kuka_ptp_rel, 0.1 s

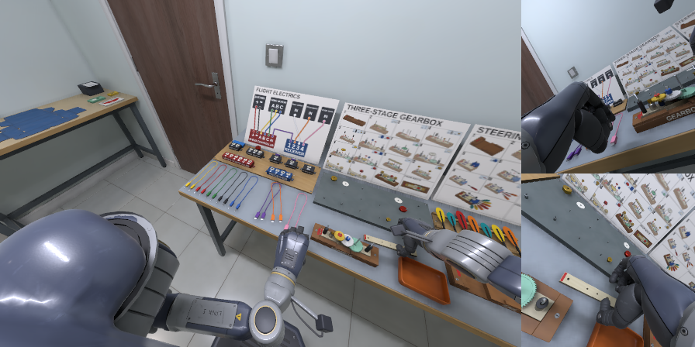R joints 62 92 -111 109 47 -47 67, 501 -249 39, 3 0 -100, 100 1 3, 18, tips 16 23 107, 17 70 108, 6 44 74, -10 40 66, -21 39 59. L joints -74 -18 3 117 -83 -72 86, 373 17 69, 76 -7 -65, -65 -9 -75, 0, tips 21 -44 80, 18 -48 125, 6 -43 74, -10 -40 66, -22 -38 60. Torso joints 508. Base. Camera 106 34 572, 64 31 -70, 43 -90 0

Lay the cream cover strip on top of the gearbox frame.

; hold
